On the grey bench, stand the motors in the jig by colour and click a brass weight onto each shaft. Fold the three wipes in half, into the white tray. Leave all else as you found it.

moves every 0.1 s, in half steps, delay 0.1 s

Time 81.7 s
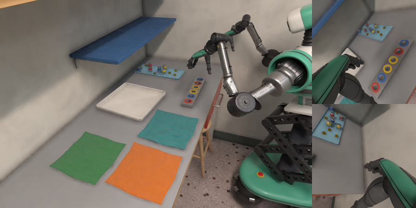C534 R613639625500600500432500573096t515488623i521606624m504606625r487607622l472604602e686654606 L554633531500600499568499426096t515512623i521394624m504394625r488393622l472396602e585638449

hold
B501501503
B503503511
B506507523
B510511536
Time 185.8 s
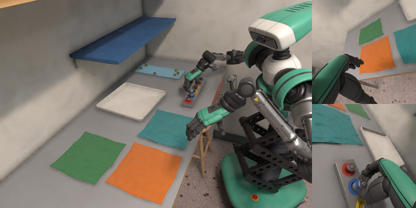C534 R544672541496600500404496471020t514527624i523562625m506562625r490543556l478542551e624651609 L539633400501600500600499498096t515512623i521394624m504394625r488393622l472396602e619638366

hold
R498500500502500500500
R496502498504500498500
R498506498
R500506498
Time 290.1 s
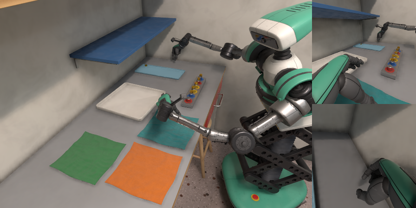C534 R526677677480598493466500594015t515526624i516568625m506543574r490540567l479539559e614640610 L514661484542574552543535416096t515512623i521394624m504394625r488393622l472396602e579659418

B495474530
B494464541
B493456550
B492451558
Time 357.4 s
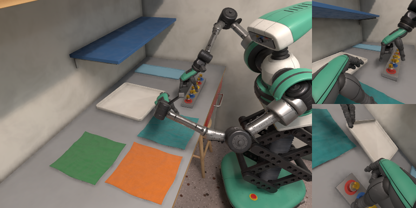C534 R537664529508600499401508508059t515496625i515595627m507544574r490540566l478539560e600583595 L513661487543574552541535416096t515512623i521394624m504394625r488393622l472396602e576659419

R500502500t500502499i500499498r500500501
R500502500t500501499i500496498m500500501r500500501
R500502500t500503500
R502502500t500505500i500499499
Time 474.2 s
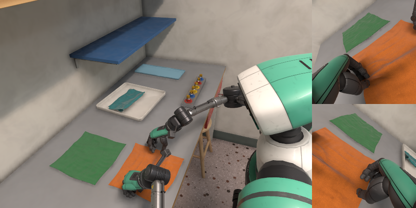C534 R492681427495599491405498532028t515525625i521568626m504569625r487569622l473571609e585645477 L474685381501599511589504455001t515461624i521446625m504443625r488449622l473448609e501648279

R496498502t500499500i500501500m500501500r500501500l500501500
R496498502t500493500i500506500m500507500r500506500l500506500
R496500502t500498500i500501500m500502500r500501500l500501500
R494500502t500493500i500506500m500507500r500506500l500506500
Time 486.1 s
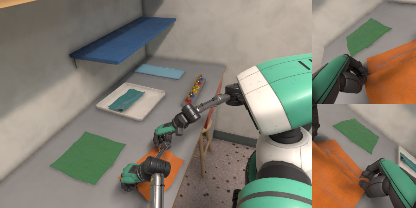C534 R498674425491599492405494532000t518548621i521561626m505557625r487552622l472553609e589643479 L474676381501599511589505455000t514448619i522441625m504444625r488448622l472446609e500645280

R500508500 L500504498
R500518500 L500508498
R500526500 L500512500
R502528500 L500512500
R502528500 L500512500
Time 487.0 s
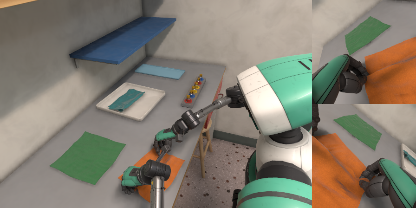C534 R498683425491599492405494532000t518548621i521561626m505557625r487552622l472553609e590646478 L474680381500599511589505455000t514448619i522441625m504444625r488448622l472446609e500646279

R502510500 L500502498
Rm500485492
hold
hold
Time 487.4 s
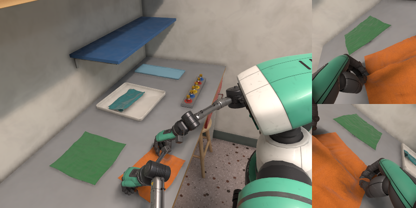C534 R498684425491599492406494532000t518548620i521561626m504557625r487552622l472553609e591646478 L473680381500599511589505455000t514448619i522441625m504444625r488448622l472446609e500646279

R498506500500500496500t504535475i498469485m500487493l500501500
R494504502498500494500t501518490i499480492m500492496r500503500l500504500
R494504504498500494500t498493502i500495498m500501500r500508500l500507500
R494504504t497487504i499498499m501502501r500507500
R492504505500500498500t496480504i498503499m501509501r500509500l500508500
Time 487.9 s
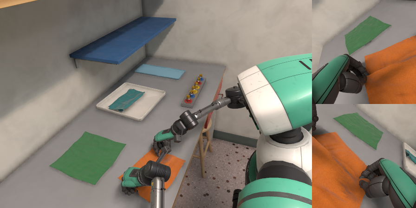C534 R497684425494599491405497532000t518546621i522561626m504556625r487557621l472558609e589646478 L474680381500599511589505455000t514448619i522441625m504444625r488448622l472446609e500646279

R492504503500500498500t496484503i499501499m500506501r500502500l500503500
R492504503t497482501i500506500m500513501r500506500l500507500
R494504502t497487501i500502501m500509502r500502500l501503500
R496504502t497482500i500507500m500515501r500507500l501508500
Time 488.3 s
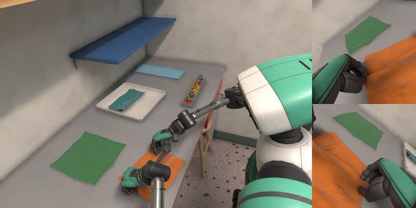C534 R495684426494599491405497532018t515530624i521563625m504562624r487563621l472565609e588647477 L473680380500599511589505455000t514448619i522441625m504444625r488448622l472446609e500646279

R496504502500500498500t498487500i500503500m500511502r500504500l500504500
R496504502t498485500i500506500m500514501r500507500l500506500
R494504502t499488500i500505501m500512502r500505500l500505500
R494504504t500490499i500506500m499514501r500506500l500506500
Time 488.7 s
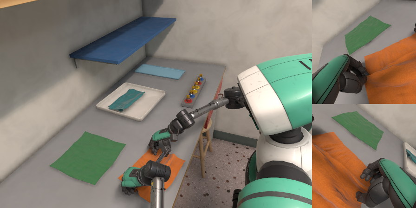C534 R495684426495599491405498532039t514516624i521569625m504571624r487570621l472572609e587647477 L474680380500599511589505455000t514448619i522441625m504444625r488448622l472446609e500646279

R494504504t500492500i500507500m499514502r500506500l500506500
R492504505i500507500m499514502
R492504505t500496500i500508500m500514502r500505500l500505500
R492504503t501500500i500498500m500508502r500502500l500502500
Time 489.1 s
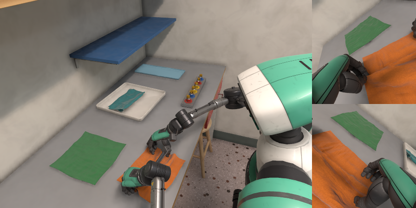C534 R493684427495599491405498532055t514507624i521576626m504579624r487576621l472578609e587647477 L474680380500599511589505455000t514448619i522441625m504444625r488448622l472446609e500646279

R492504503498500498500t501508500i500494499m500504501r500498500l500498500
R492504503i500495499m500502501r500498500l500498500
R492504503t500505500i500503500r500502500l500502500
Rt500500501i500508501r500506500l500505500
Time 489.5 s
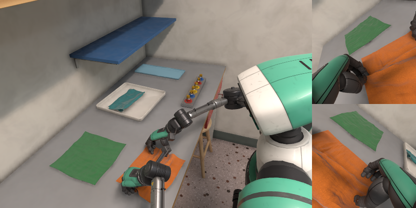C534 R492684427495599491405499532047t515513624i521573625m504577624r487576621l472578609e586647477 L474680381500599511589505455000t514448619i522441625m504444625r488448622l472446609e500646279

Rl500505500
Ri500504500m500506502r500505500
Rm500507502
Rr500501500
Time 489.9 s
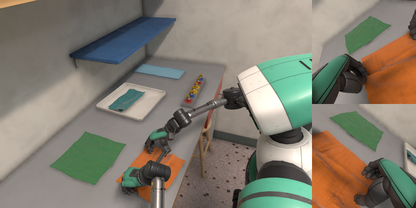C534 R492684427496599491405499532052t515512625i521581625m504577624r487582621l472584609e586647477 L474680380500599511589505455000t514448619i522441625m504444625r488448622l472446609e500646279

Rm500508503
Rm500509502r500499500
R498506502t500500499i500501500m500510502
R496508502t500497499i500503500m499514502r500502500l500502500
R494508502t500499499i500501500m499513502r500501500l500501500
R492508503t500495500i500504500m499519502r500505500l500504500
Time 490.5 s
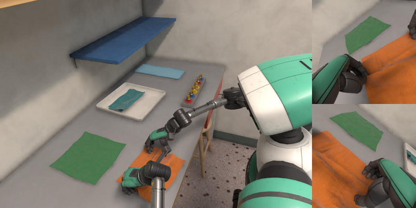C534 R492684427495599491405498532054t515511624i521583625m504577624r487583621l472585609e586647476 L474680380500599511589505455000t514448619i522441625m504444625r488448622l472446609e500646279

R492508505t500500501i500499500m500517502r500499500l500501500
R492508505t500495500i500505500m500524501r500505500l500505499
R492508505498500496500t500501500i501500500m500519502r500499500l501501500
R490508505t500495500i500506500m499525501r500506500l501502500e494494500
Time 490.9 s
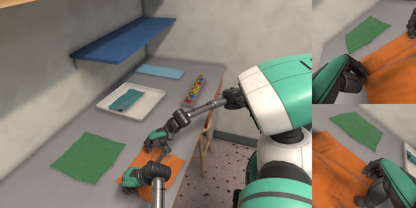C534 R491684428495599491405499532063t515507624i521586625m504585624r487586621l472590609e585647476 L474680380500599511589505455000t514448619i522441625m504444625r488448622l472446609e500646279

R490508507t500499500i500501500m499520501r500501500
R490508507t500494500i500506500m499526499r500506500l500504499
R492510507t500499500i500501500m499520499r500501500l500502499
R490510505t500493500i500506500m499524498r500506500l500506498
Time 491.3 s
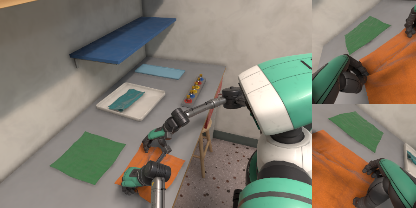C534 R490684428496599491405499532074t515504624i521590626m504596625r487591622l473591609e584646476 L474680380500599511589505455000t514448619i522441625m504444625r488448622l472446609e501646279

R490508505t500498500i500502500m499517499r500502500l500503499
R490508505t500493500i500507500m499521497r500507500l499508497
R492508507t500494500i500506500m499517497r500506500l499506497
R494508504m499514498
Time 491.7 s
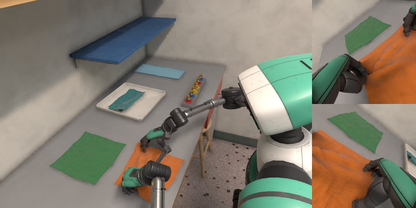C534 R488684429496599491405499532091t515497624i521597626m504609624r487597622l472597606e584646476 L474680381500599511589505455000t514448619i522441625m504444625r488448622l472446609e500646279

R496506504m499508499
Rt500505501i500498501m499502501r500499500l500501499
Rt501518502i500491501m499493502
Rt501532500i499484501m499487502
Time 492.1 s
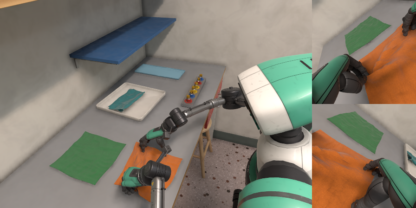C534 R488684429495599491405499532088t515500625i521596626m505610625r487597622l473594607e584646476 L474680381500599511589505455000t514448619i522441625m504444625r488448622l472446609e500646279

Rt502539497i499480501m499485502
Rt501530496i499487500r500499500l499503499
R500508500500500498500t501521494i500485497m499478500r500494500l499499501
Rt500508496i500485496m499473499r500489500l499494502
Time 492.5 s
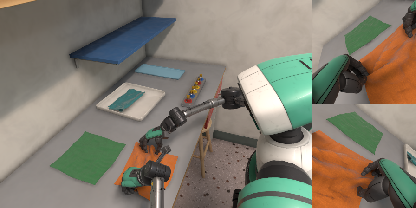C534 R487684429495599491405498532038t517536622i520575626m505602625r487595622l473595607e583646476 L473680381500599511589505455000t514448619i522441625m504444625r488448622l472446609e500646279

Rt499498500i501492498m499476500r500485500l500487502
Rt499492502i501500500m499485500r500483500l500484501
Ri500502501m499490500r500485500l500486500
Rt500494502i500502501
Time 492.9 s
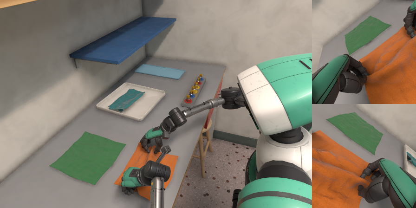C534 R487684429495599491405498532031t516532622i521568625m504588625r487576622l472577609e583646476 L473680380500599511589505455000t514448619i522441625m504444625r488448622l472446609e500646279

Rt500495501i500502500l500496500
Rt499483502i500511501r500508500l500507500
Rt499479501i500517500m500496500r500514500l500514500
Rt500477500i500520500m500502500r500517500l501515499
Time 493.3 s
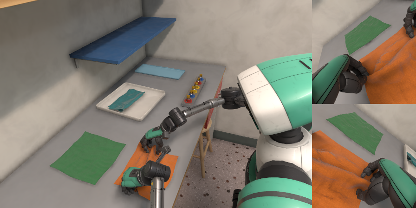C534 R487684429495599491405498532051t515517625i521578626m504587625r487579622l472581610e583646476 L473680380500599511589505455000t514448619i522441625m504444625r488448622l472446609e500646279

Rt500480500i500519500m499508501r500518500l501514497
R504508500t500485500i500514500m499512501r500515500l500510497
Rm499513501
Rt500496500m499514500l499505498
